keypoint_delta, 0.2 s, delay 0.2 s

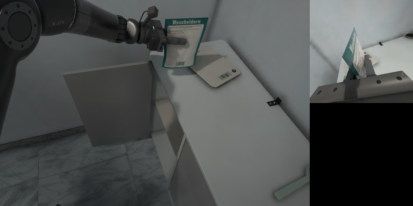R 111 429 610, 96 23 17, 17 0 -98, 21. Camera 983, 4 79 61, 100 -5 0

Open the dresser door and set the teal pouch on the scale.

R578507564505499474497499515
